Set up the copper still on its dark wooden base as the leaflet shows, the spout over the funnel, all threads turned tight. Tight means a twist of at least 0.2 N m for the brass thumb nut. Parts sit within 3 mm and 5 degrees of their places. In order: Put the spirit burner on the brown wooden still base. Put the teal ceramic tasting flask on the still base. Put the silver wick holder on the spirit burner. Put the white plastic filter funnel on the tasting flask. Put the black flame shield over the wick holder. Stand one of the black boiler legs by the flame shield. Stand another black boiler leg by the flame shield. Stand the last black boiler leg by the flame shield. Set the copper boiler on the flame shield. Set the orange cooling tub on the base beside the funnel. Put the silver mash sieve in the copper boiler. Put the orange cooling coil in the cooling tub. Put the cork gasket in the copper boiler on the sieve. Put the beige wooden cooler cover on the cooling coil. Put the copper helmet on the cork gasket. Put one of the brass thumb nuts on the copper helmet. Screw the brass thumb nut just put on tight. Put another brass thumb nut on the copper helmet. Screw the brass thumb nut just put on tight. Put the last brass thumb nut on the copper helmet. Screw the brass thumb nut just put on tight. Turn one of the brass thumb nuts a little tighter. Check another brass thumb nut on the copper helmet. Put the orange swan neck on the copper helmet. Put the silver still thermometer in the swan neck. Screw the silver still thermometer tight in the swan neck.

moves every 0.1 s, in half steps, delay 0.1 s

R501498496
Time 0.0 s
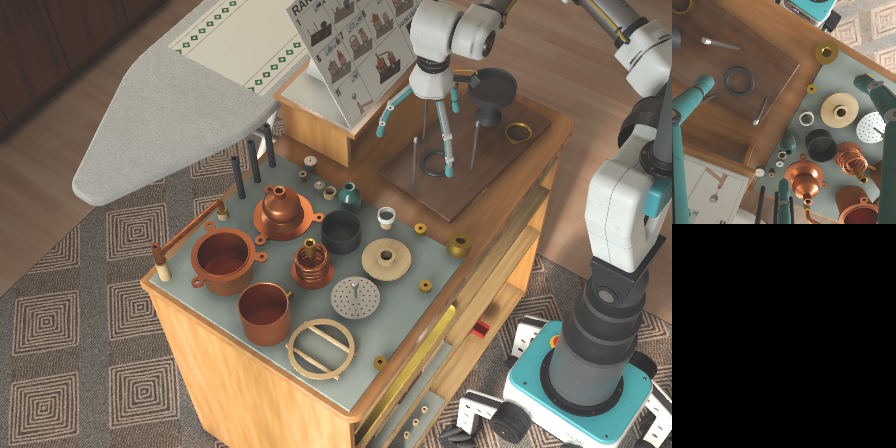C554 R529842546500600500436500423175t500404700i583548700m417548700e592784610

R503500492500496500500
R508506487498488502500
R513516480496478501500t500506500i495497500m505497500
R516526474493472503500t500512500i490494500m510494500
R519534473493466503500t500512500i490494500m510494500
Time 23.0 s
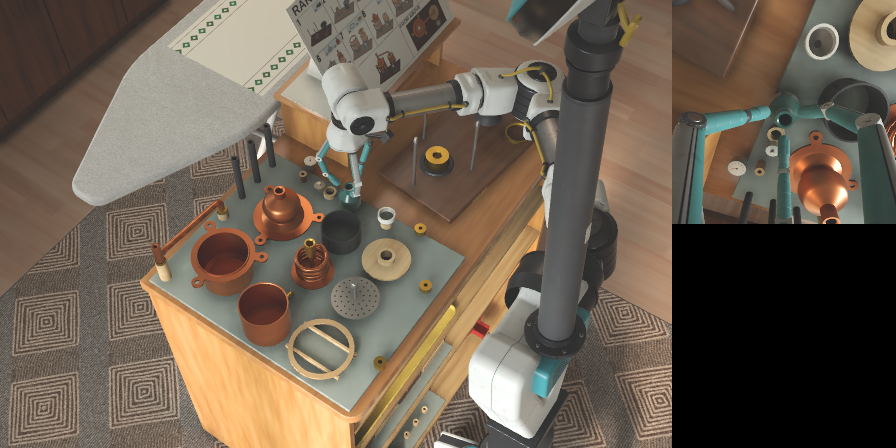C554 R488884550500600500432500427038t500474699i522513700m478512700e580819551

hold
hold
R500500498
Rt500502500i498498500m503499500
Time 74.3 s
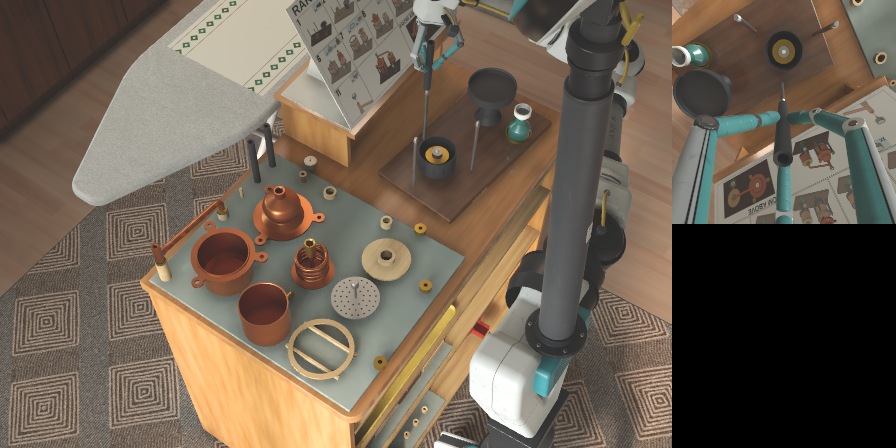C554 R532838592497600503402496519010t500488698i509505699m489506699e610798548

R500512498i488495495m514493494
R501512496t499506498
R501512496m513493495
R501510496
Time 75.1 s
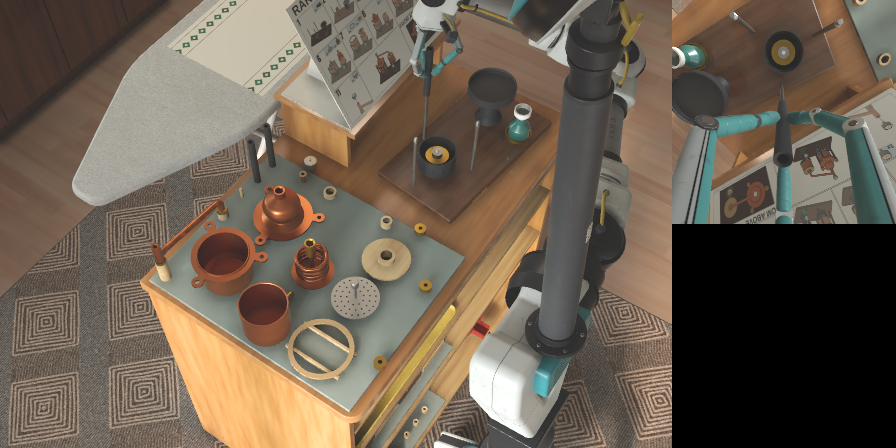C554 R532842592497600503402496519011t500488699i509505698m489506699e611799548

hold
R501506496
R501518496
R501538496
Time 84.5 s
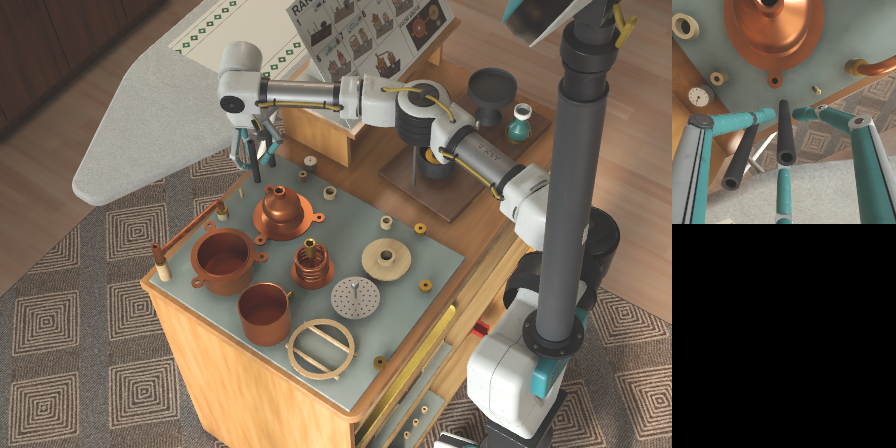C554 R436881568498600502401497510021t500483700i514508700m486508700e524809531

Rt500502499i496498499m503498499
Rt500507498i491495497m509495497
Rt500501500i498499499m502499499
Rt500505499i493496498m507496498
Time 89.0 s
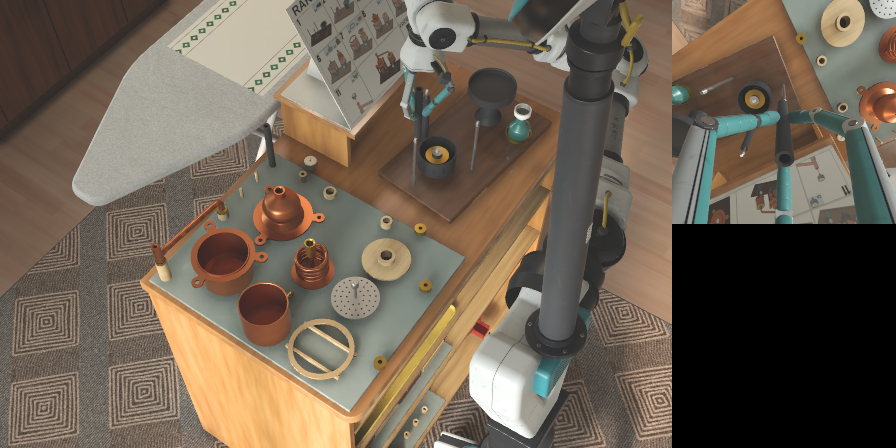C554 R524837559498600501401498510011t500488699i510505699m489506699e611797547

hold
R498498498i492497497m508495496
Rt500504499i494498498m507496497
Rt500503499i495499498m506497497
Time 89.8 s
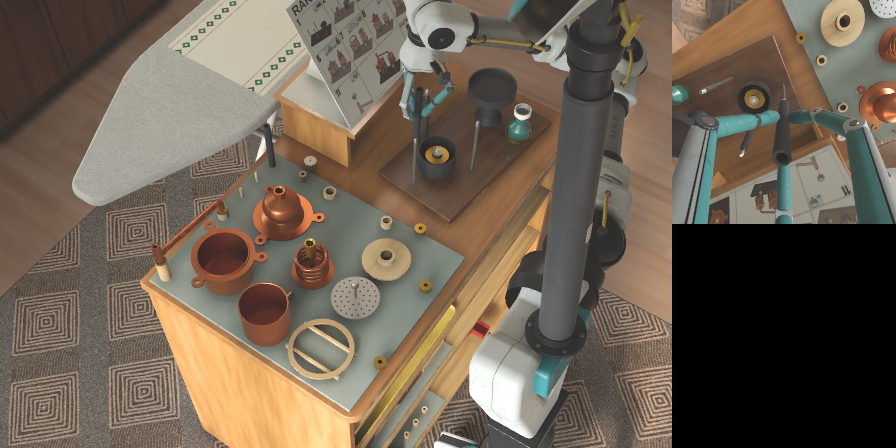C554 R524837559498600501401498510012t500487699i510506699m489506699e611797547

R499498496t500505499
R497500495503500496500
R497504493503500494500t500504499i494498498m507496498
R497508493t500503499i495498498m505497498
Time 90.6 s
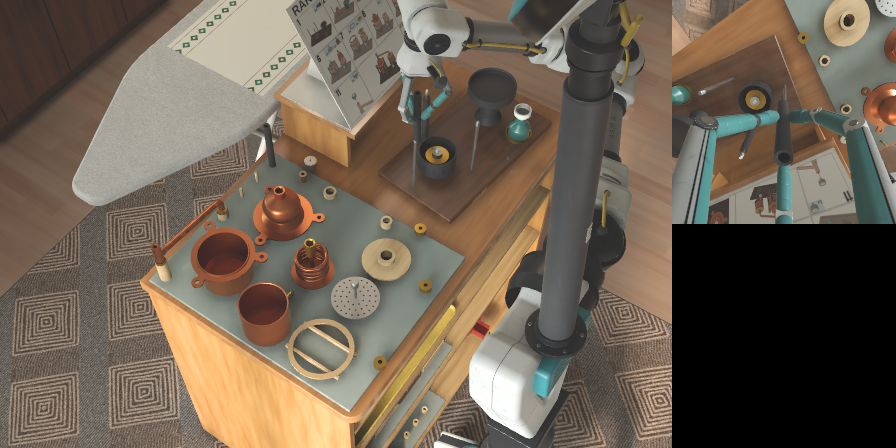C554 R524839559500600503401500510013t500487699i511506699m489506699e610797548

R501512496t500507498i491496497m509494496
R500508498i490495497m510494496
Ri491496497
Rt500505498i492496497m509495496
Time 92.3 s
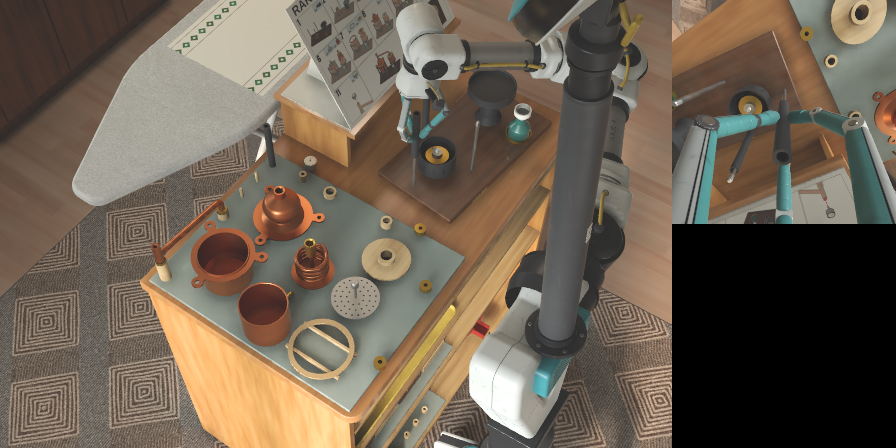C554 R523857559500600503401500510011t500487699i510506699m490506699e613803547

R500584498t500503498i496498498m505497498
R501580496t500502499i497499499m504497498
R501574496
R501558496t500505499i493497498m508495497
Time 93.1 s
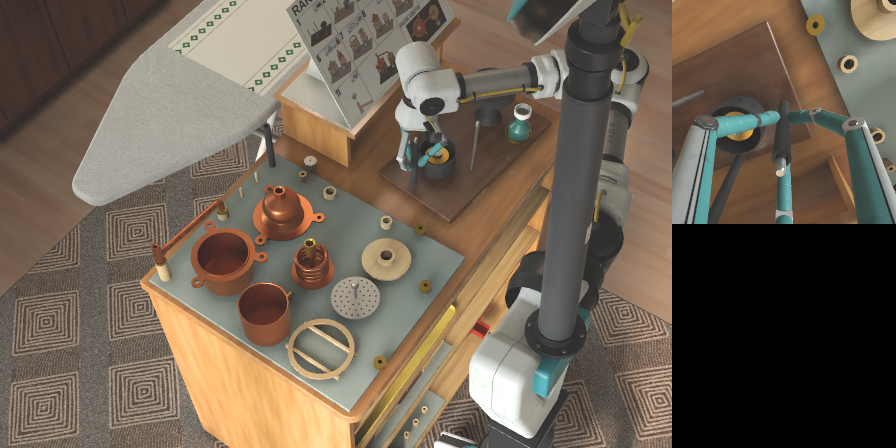C554 R524877559500600503401500510011t500488698i510505699m490506699e615807547

Rt500508497i488494495m513492495
Rt500509497
hold
Ri488493495m514491494
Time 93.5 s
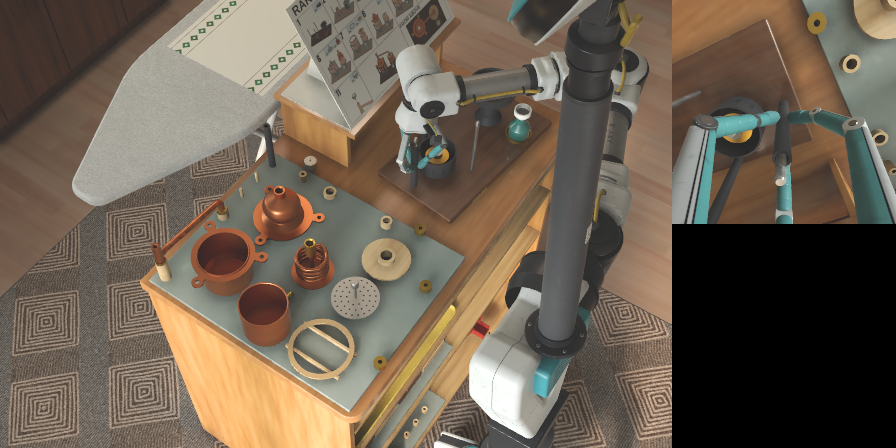C554 R524879559500600503401500510010t500488698i509505699m490506699e615807547

hold
Ri489494496m512492495
Rt500504499i495497498m506497498
Rt500499500i500501500m500501500
Ri501501500m499501500
Rt500498500i501501500m499501500
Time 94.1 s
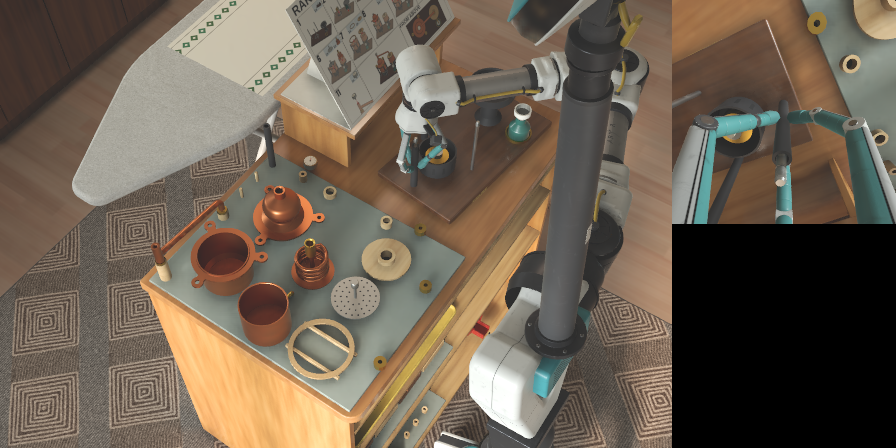C554 R524878559500600503401500510014t500486698i511506699m488507699e615807547

Rt500498500i502501500m498501500
Rt500496500i503502500m497502500
Rt500494500i507504500m494503500
Rt500496501
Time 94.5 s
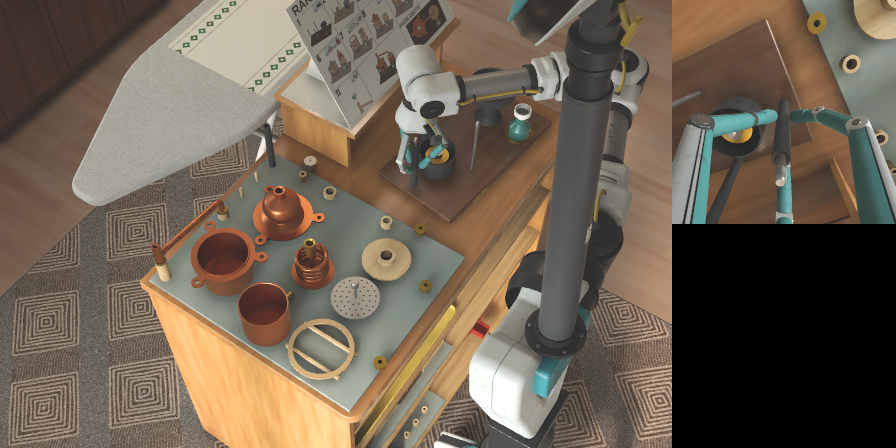C554 R524879559500600503401500510022t500482698i514508699m485509699e615807547

Rt500497501
hold
R501484496
R501466496
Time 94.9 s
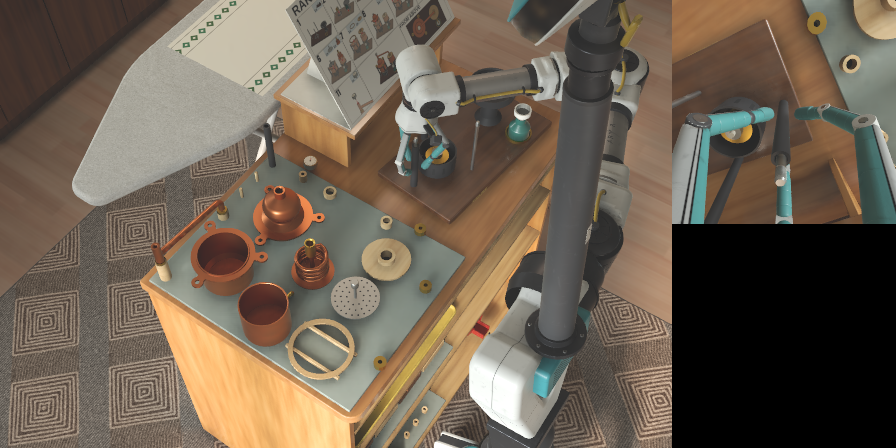C554 R524878559500600503401500510029t500479699i518511699m482510699e615807547

R501446496
R500432498
R500426498
R500424498
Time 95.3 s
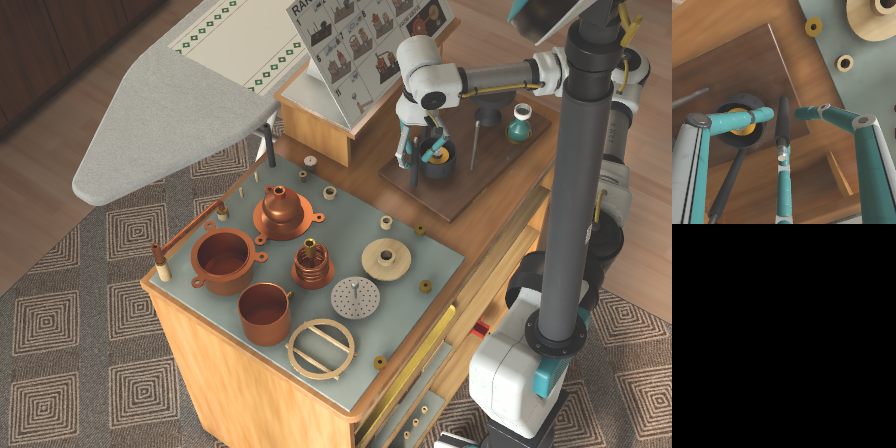C554 R524870559500600503401499510029t500479699i518511699m482510699e615806547

R501424496
R501424496e496478501
R501420496
R498412498
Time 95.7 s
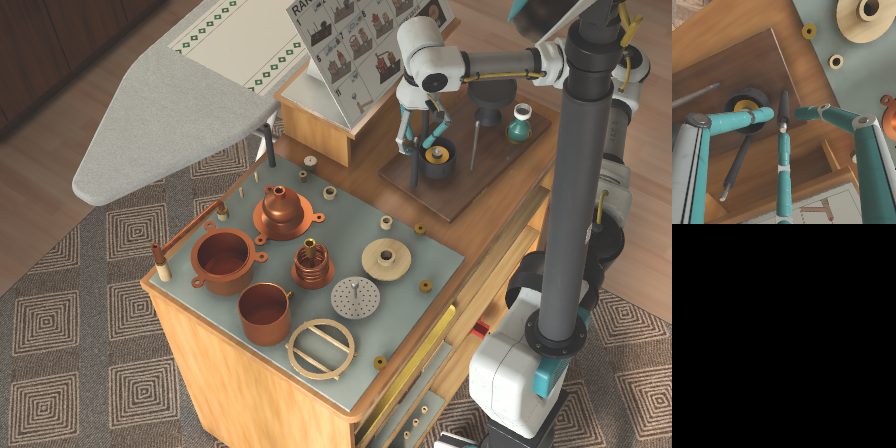C554 R524858559500600503401499510029t500479699i518511699m482510699e614802547

R472418495
R435432491500502500500
R397456487
R371478484500504502500e383470519
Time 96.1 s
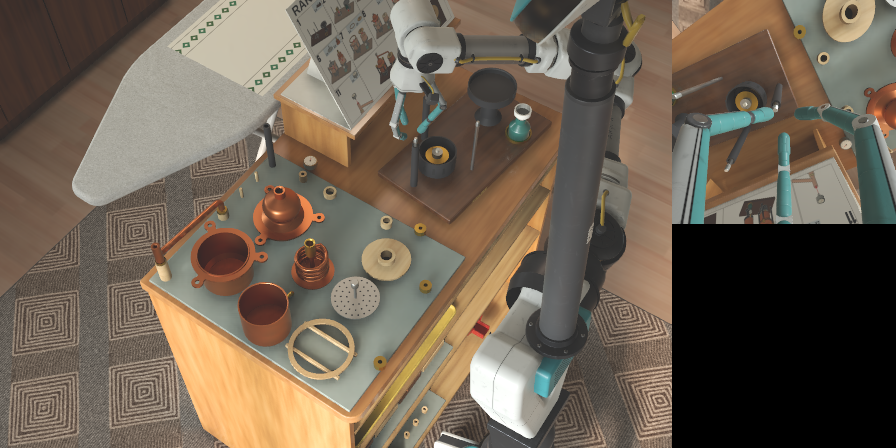C554 R516847558500600503401499511029t500479699i518511699m482510699e604798549

R359494484e378472514
R354502490
R354504500502502502500
R352506510501504504500
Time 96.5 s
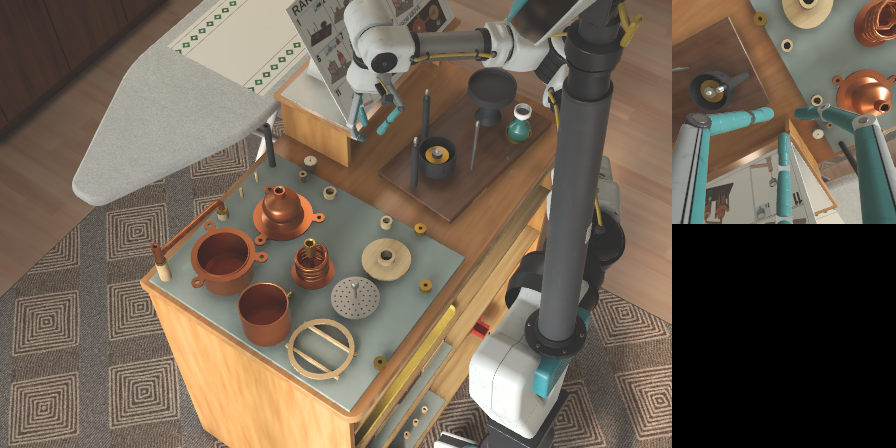C554 R494847557499600503401499512029t500479699i518511699m482510699e584794551

R356506525
R360506539501504504500
R365506553501504504500e369494472
R369506565
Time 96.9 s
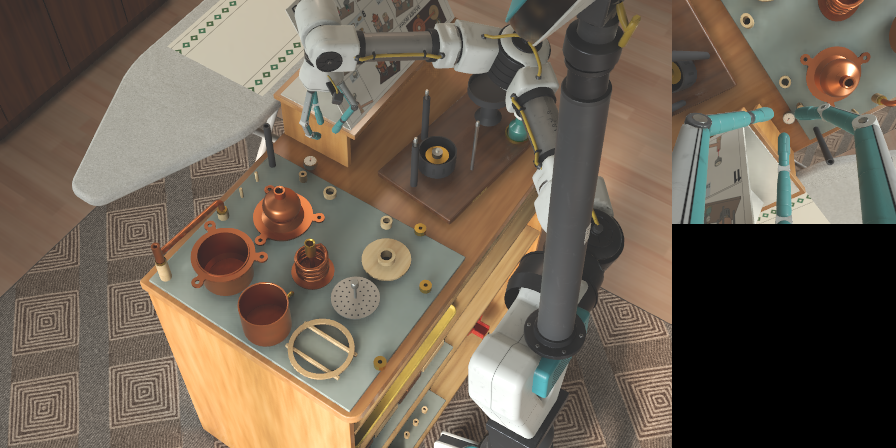C554 R471848562498600502401498514029t500479699i518511699m482510699e562793548

R376506573503504505500
R380506577
R395518570
R415538557504502503500
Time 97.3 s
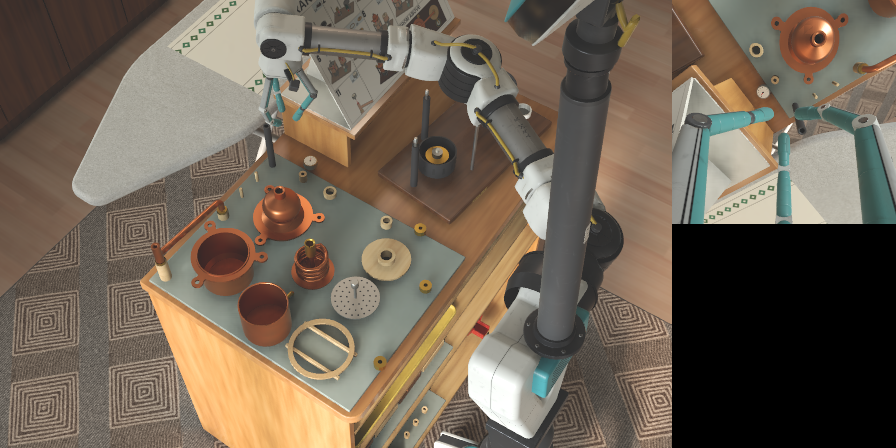C554 R452850574497600502401497516029t500479699i518511699m482510699e539793539

R445552537504502503500
R470556521
R490542511
R500526502
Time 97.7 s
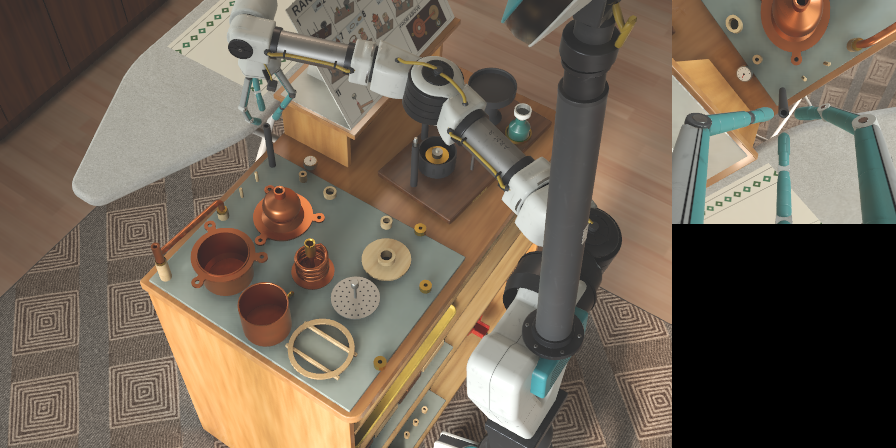C554 R444858579497600503402496517029t500479699i518511699m482510699e528797533

hold
R503502496
hold
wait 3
R503496494
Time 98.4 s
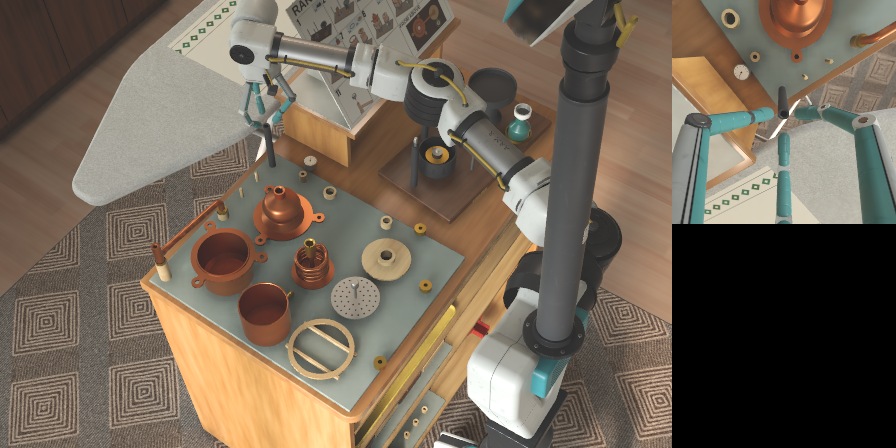C554 R444860580496600503402495517029t500479699i518511699m482510699e529798534

hold
hold
hold
R503500494
R503512494
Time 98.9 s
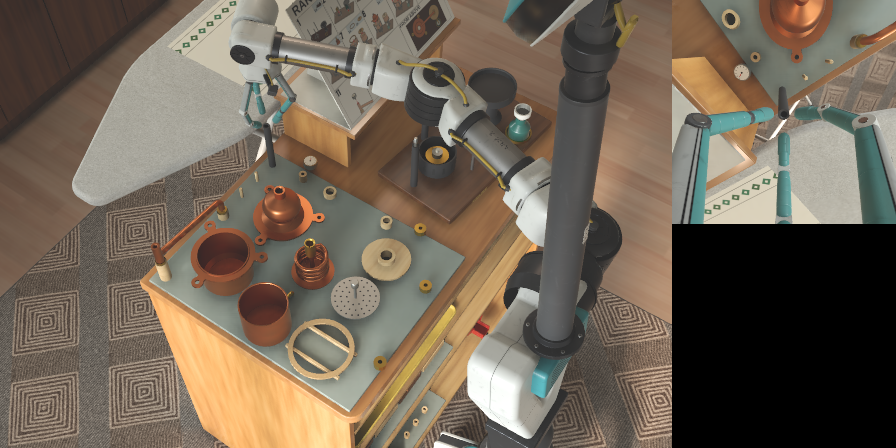C554 R444860579496600503402495517029t500479699i518511699m482510699e529798534

R503528494
R503542494e497518504
R501548496
R501548496
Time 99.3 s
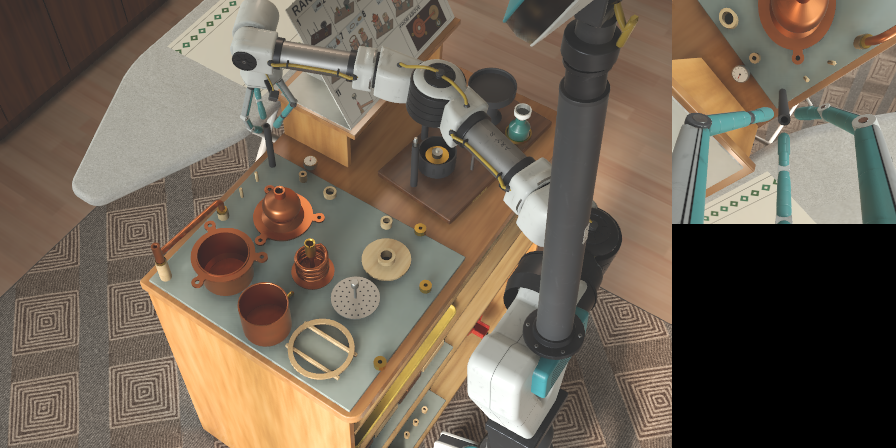C554 R444865579496600503402496517029t500479699i518511699m482510699e530800535

R503548496
R503546496
R503544496
R501542496
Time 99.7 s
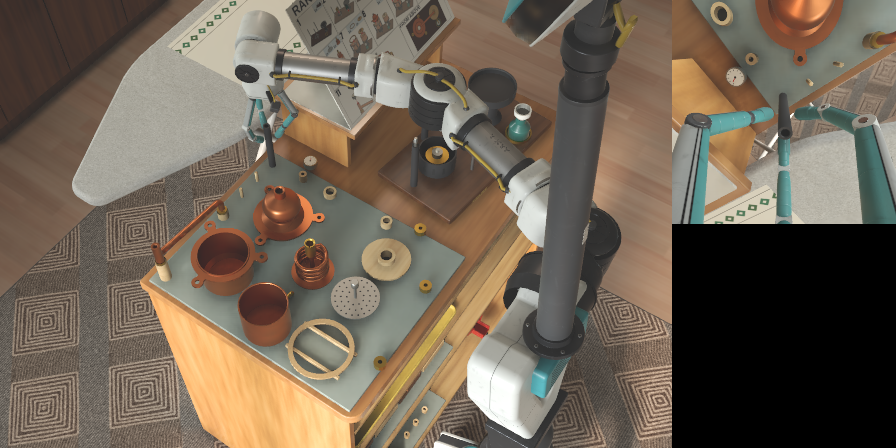C554 R445873579496600503402496517029t500479699i518511699m482510699e531804536

R501542494
R503540494
R503534496
R503524496
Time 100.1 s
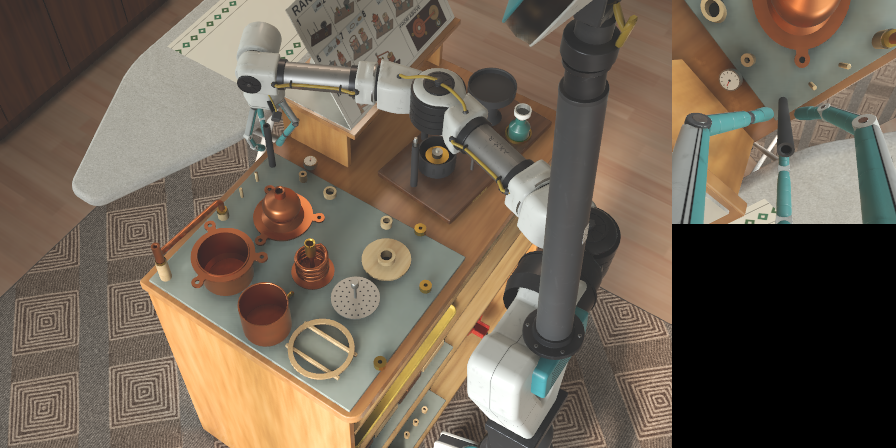C554 R445880579496600503402496517029t500479699i518511699m482510699e531807536

hold
hold
Rt500503500i498499500m502499500
Rt500505500i497498500m504498500
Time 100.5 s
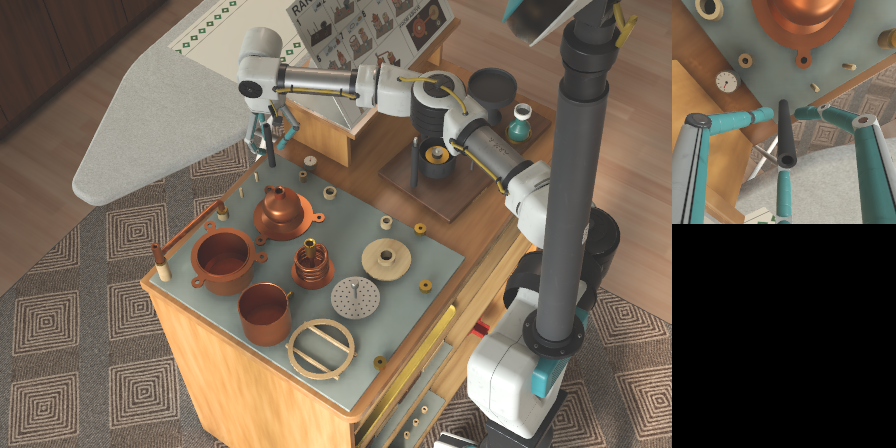C554 R445882579496600503402495517029t500480699i518511699m482510699e531808536

Ri497498500
Rt500505500i497498500m504498500
Rt500504500i497498500m504498500
Ri497498500
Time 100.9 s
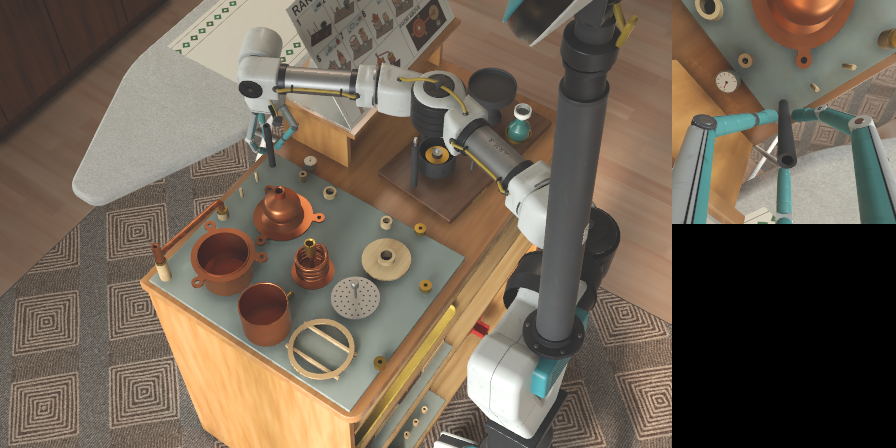C554 R445882579496600503402495517017t500486699i514508699m487508699e531808536

hold
Rt500506498i493496498m507496498
Rt500511496i488493495m513492495
Ri488493495
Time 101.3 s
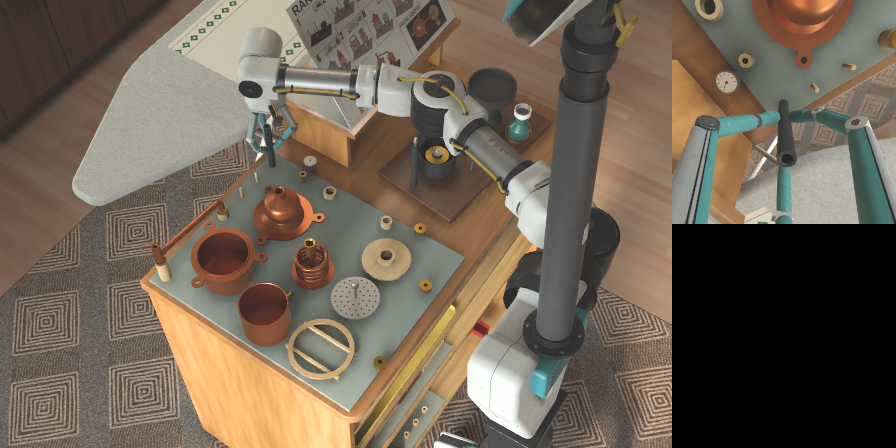C554 R445882579496600503402495517012t500489699i511507699m490506699e531808536

Rt500508497i490494496m510494495
Rt500507498i492495497m509494496
Rt500506498m509495496
Rt500507498i491495497
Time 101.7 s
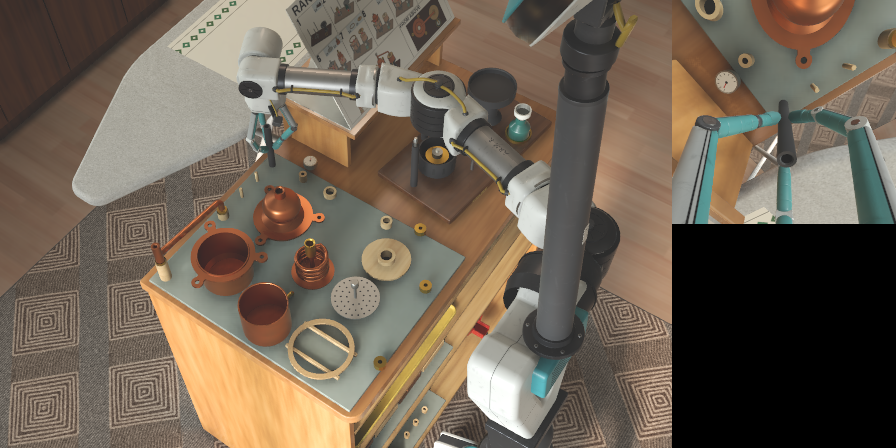C554 R445882579496600503402496517011t500489699i511506699m490506699e531809536

hold
hold
R501484496
R501472496
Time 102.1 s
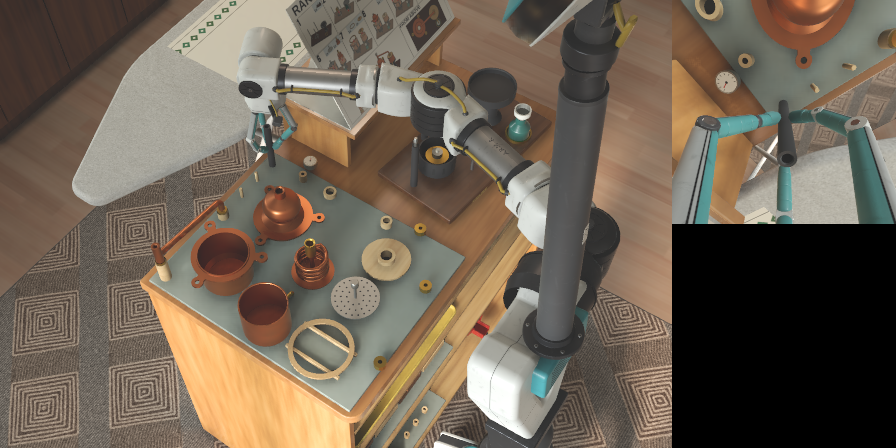C554 R445882579496600503402496517011t500489699i511506699m490507699e531808536

R501462496
R503458494
R503458494
R503462496
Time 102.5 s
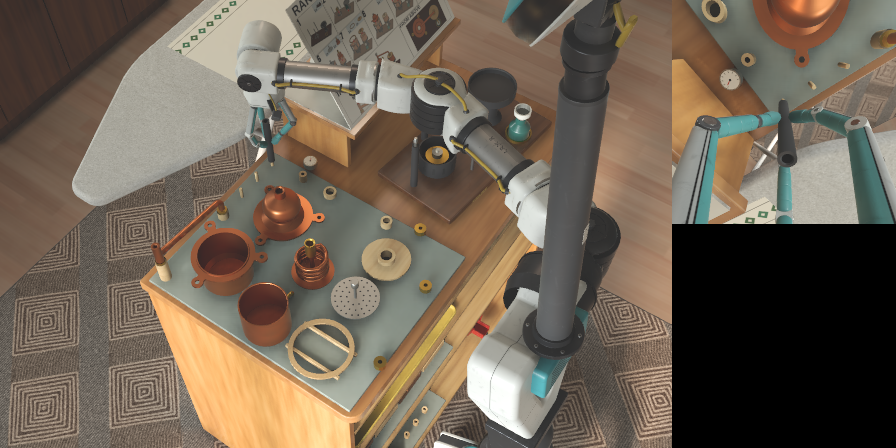C554 R445876579496600503402495517011t500489699i511507699m490507699e531806536

R501472496t500506498i492495497m508494497
hold
hold
hold
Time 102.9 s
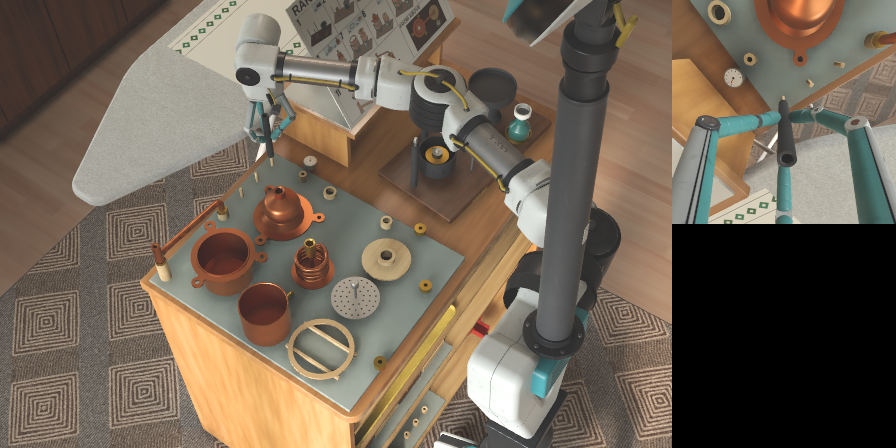C554 R444873579496600503402495517011t500489699i511506699m489506699e531805536

R503496496
hold
R503494496e495494495
R503486496e495488493
R503472496e490476486
R503454496e487466480
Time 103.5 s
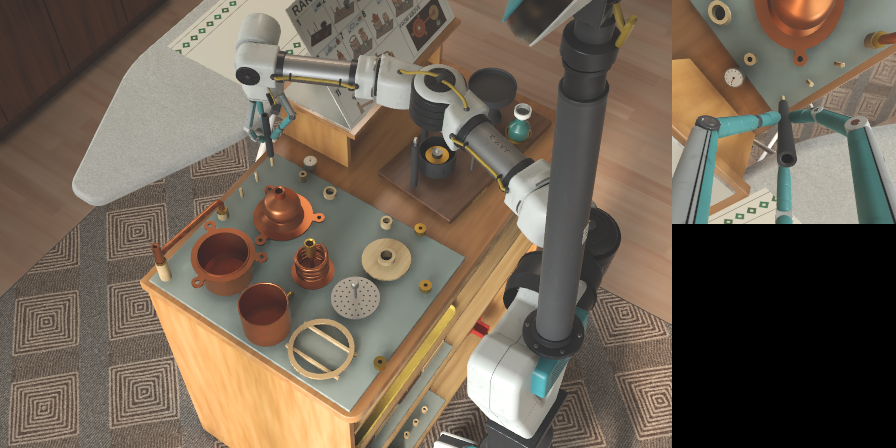C554 R444872579496600503402495517011t500489699i511506699m489506699e531803536

R503442494e486460475
R503444494e484460475
R503456494e486468477
R501462496e484470477
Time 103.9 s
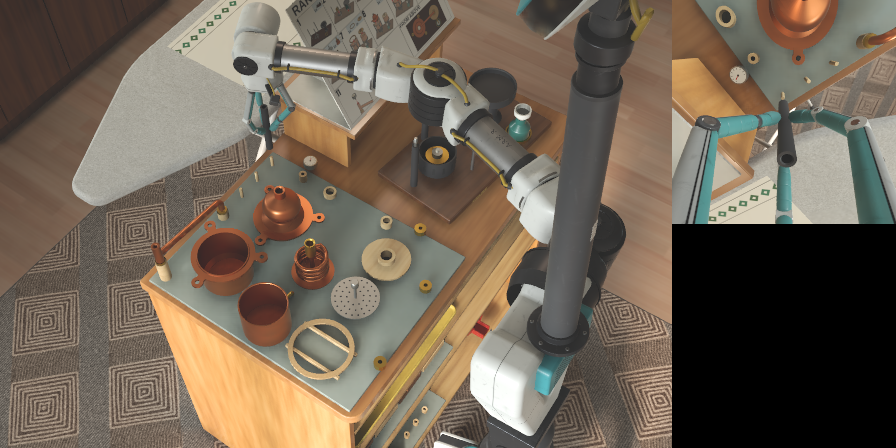C554 R445864579496600503402495517011t500489699i511506699m489506699e530796533

R501472496502500500500e487480482
R501464496e486472477
R503456496e482462475
R503450494e479454470
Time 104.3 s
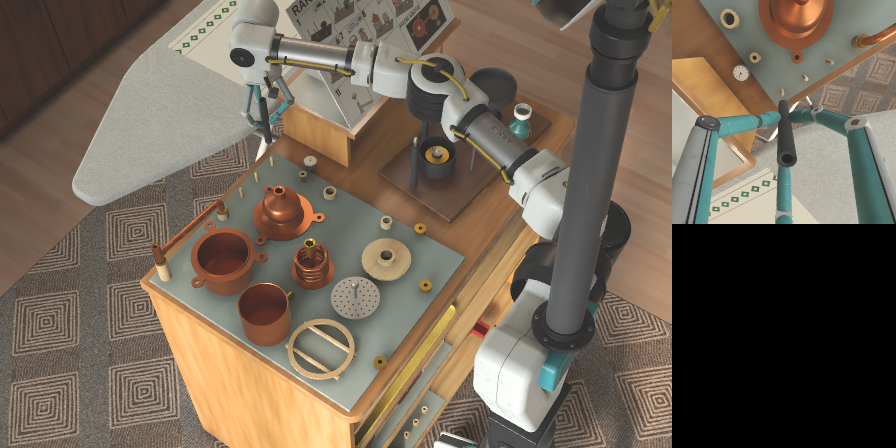C554 R444859579496600504402495517011t500489699i511506699m489506699e529791531

R503446494e475450467
R503442494e473448465
R503440496e470444463
R503436494e468442460
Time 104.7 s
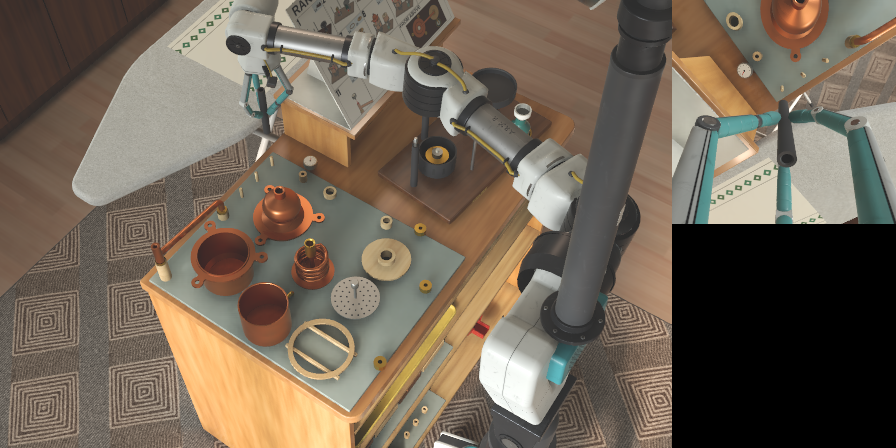C554 R444851579496600504402495517011t500489699i511506699m489506699e526782526

R503438494500500500500e466442460
R503438494e461444455
R503444494e459448453
R503456492e457456452
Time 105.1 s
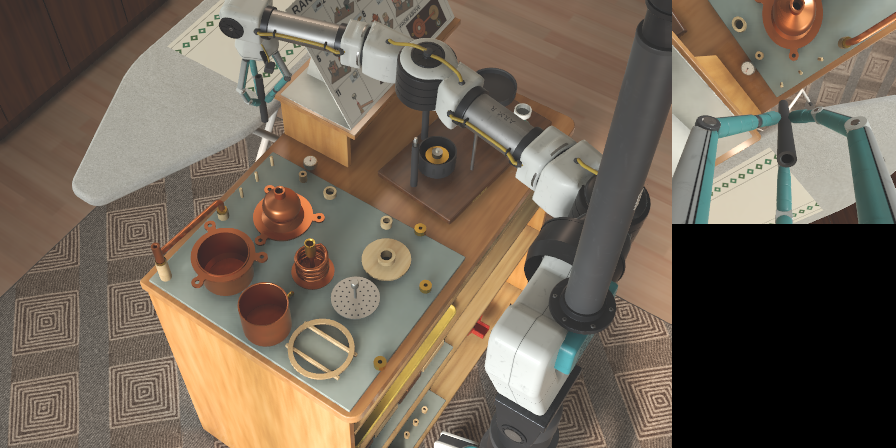C554 R444842580496600503402495517011t500489699i511506699m489506699e521773521

R506470491e465472458
R506484491
hold
hold
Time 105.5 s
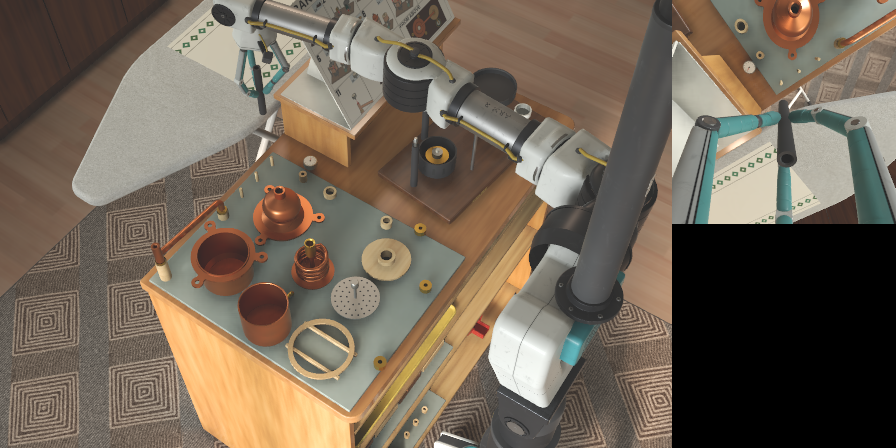C554 R444838579496600503402495517011t500489699i511506699m489506699e517769515

hold
hold
Ri491496497m509495497
R508490491e502496502
R508478491e502486500
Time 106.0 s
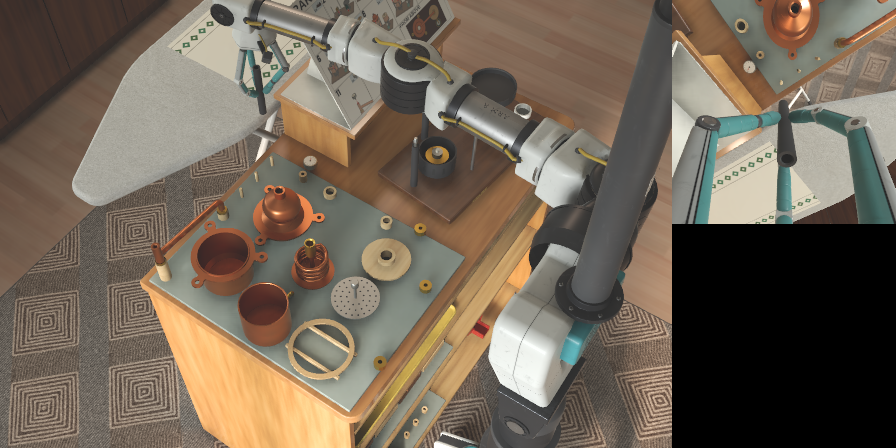C554 R444838580496600503402495517011t500489699i511507699m489506699e517769515

R508468491e497476495
R508468489e497476495
R508478489t500505499i493495497m509496497
hold
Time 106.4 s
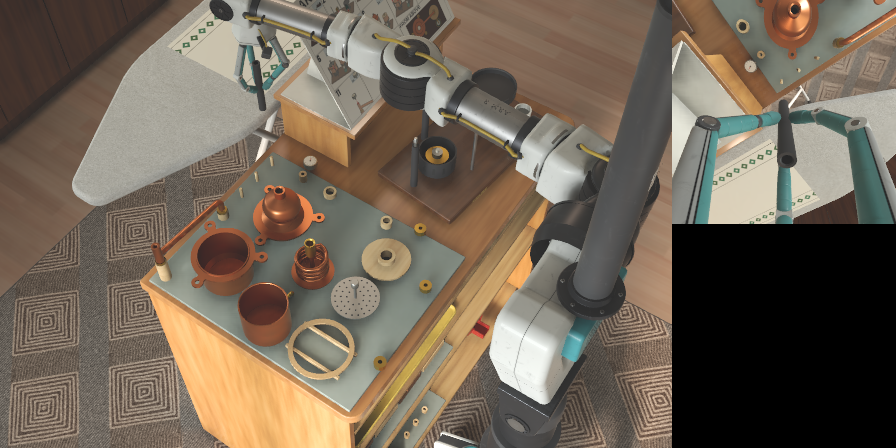C554 R444834580496600503402495517011t500489699i511507699m489506699e516765514

hold
Rt500505498i493496497m507496497
Rt500504499i494497498m506496498
Rt500503499i495498498m505497498
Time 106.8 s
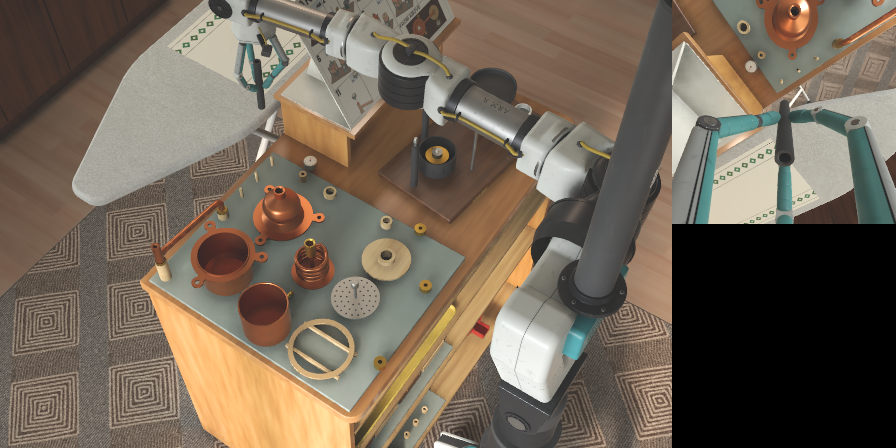C554 R444833580496600503402495517012t500489699i511506699m490507699e516765514

hold
R508488491m505497498
R508466491e511486510
R512450490e536480540
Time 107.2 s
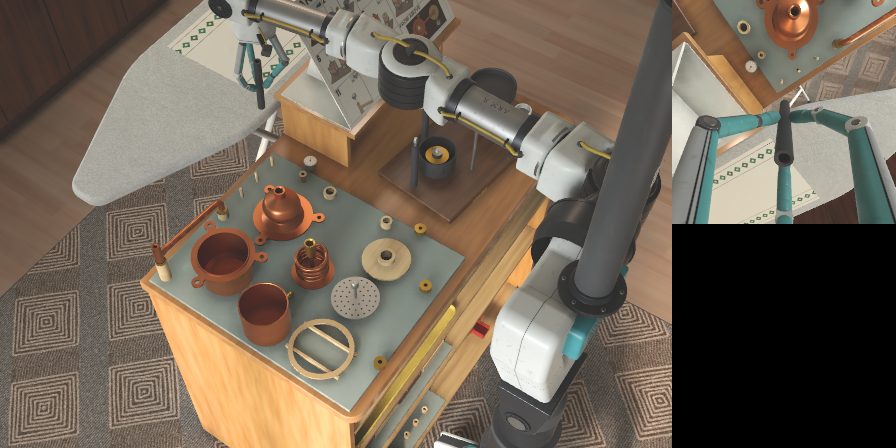C554 R444833580496600503402495517012t500488699i511507699m490507699e516764514

R522452488
R537464482
R548474480
R549478476
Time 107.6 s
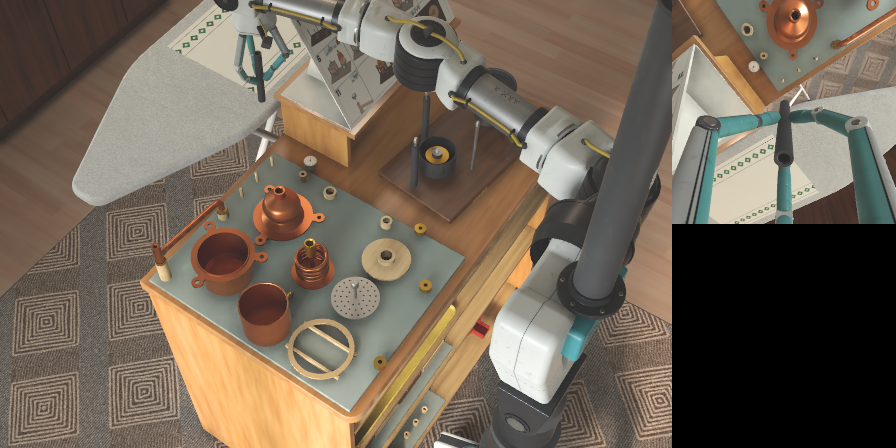C554 R447827579496600504402496517012t500488699i511507699m489506699e531761528

R545478473
R564484468
R592490459
R620496451
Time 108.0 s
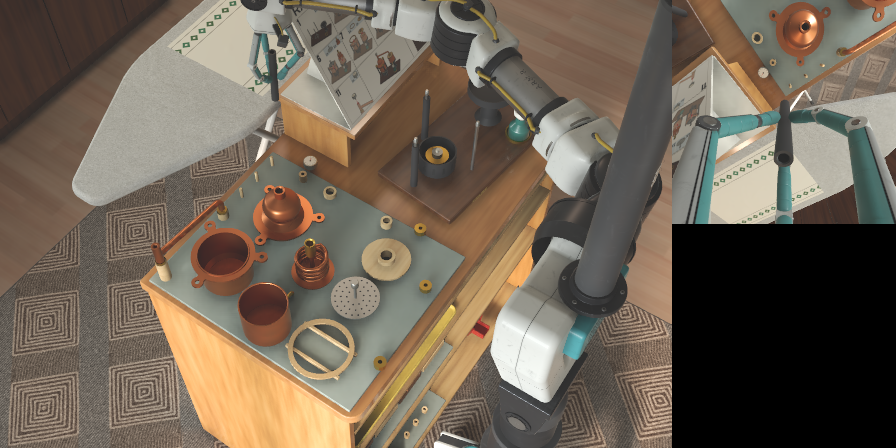C554 R455824575496600504402495517012t500488699i511507699m489506699e546761537

R637498446
R643498447e656510546
R642498449e651504533
R643498455
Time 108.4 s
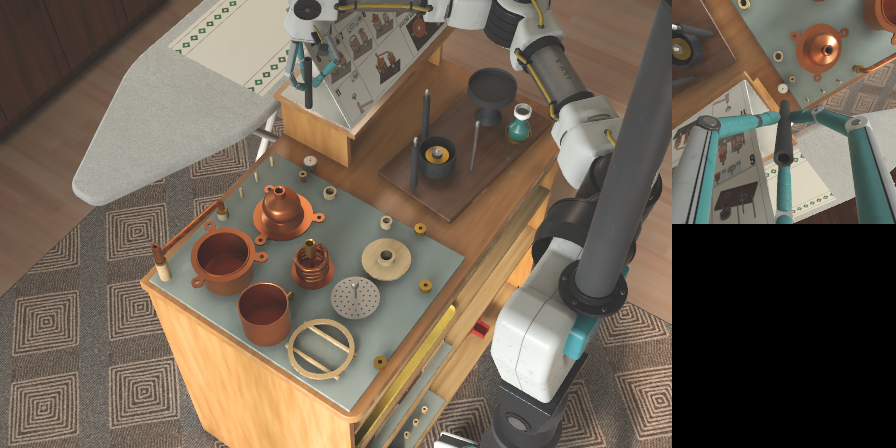C554 R476824568495600505402494517012t500488699i511507699m489506699e572762546

R647500460
R649500470
R650500476t500504498i495496498
R648500486
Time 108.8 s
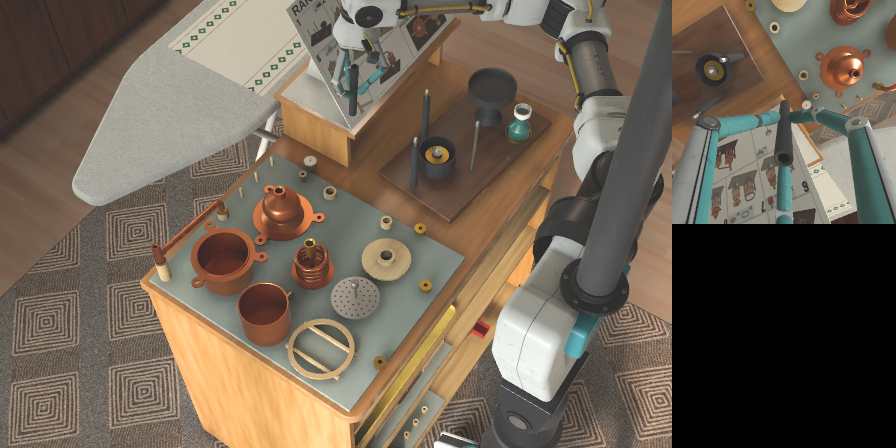C554 R498825563495600505402494517012t500488699i511507699m489506699e596764548

R649498493t500505498m506496497
R648498502t500507498i492495497m509494496
R649498509t500509497i488494496m512492495
R648498515t500510497i487493495m513492495
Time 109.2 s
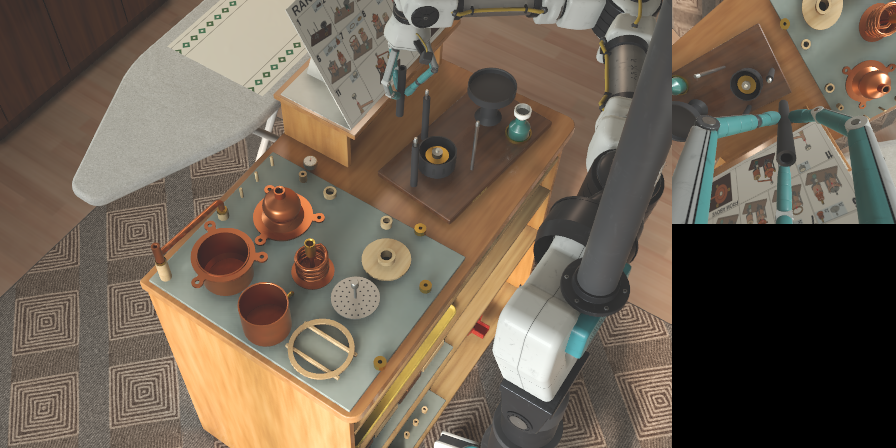C554 R522825563495600504402494517011t500489699i511506699m490506698e617766544

R647498517m512492495
R647502518i489493495m512493495
R647504518t500508497i489494496m511493495
R619524514i490494496
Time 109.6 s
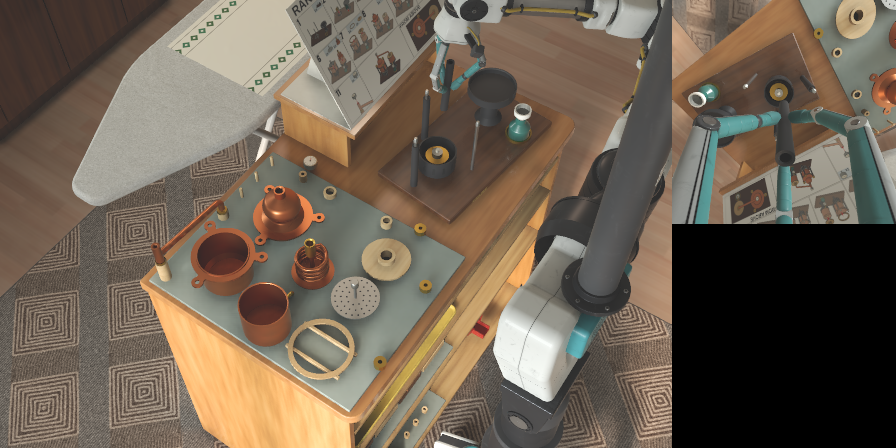C554 R545825566495600504402495517011t500489699i511506698m490506698e637768535

R584550508m511493496
R544564503
R518560501t500509497i489494495m512493495
R504542499m512492495
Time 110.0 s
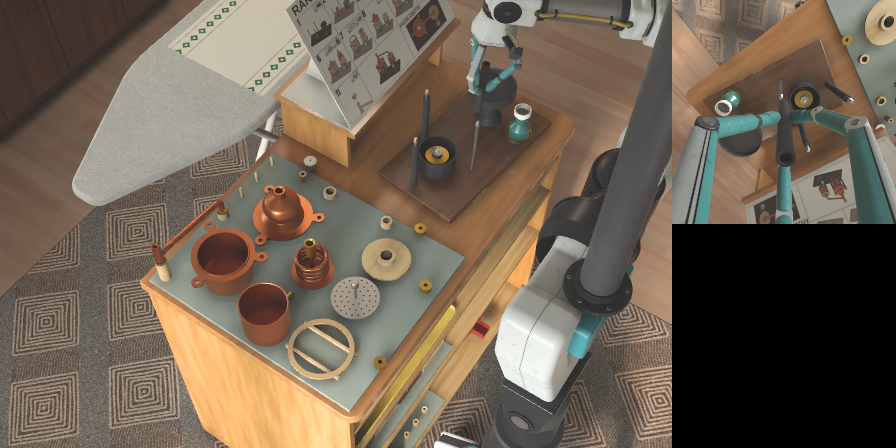C554 R558833569495600504402495517011t500489698i511506698m490506699e646769530

hold
R501506496i488493496m513492495
Rt500510497
hold
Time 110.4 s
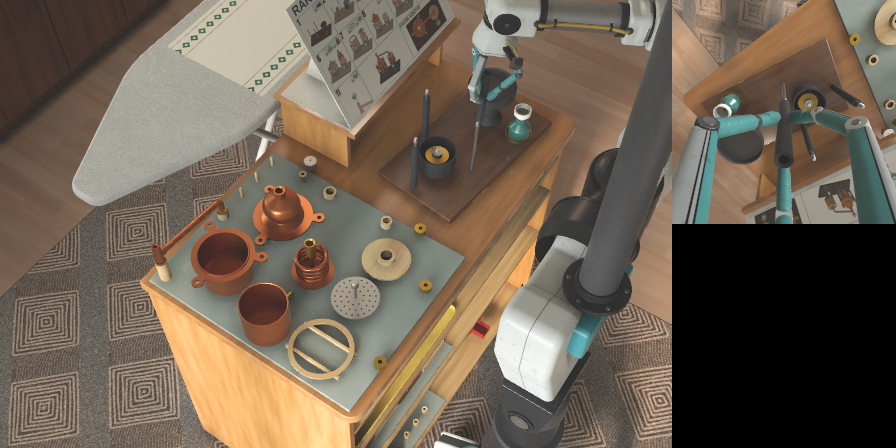C554 R558837569496600504402495517011t500489698i511506698m490506699e646769530

hold
Rt500508497i489494495m512493495
Rt500508498i490494496m511493496
R498496498t500507498i491495496m510493496
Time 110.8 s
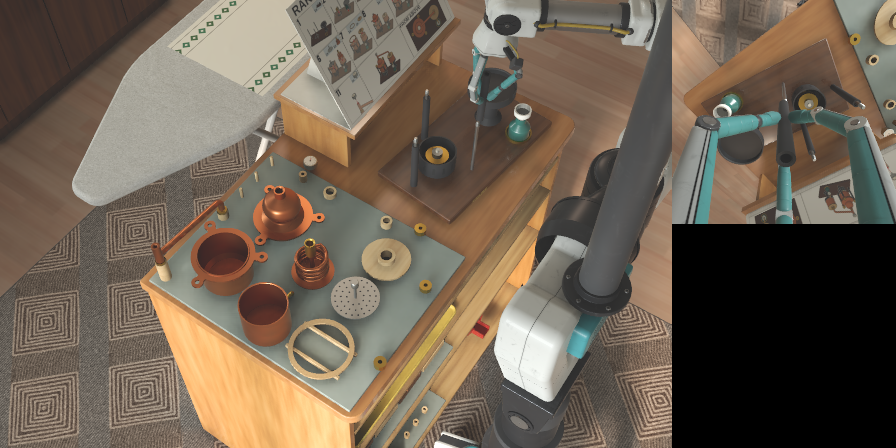C554 R558837569496600504402495517011t500489699i511506698m490506699e646769530

hold
Rt500507498i492496497m509494496
Rt500506498i493496497m509495496
hold
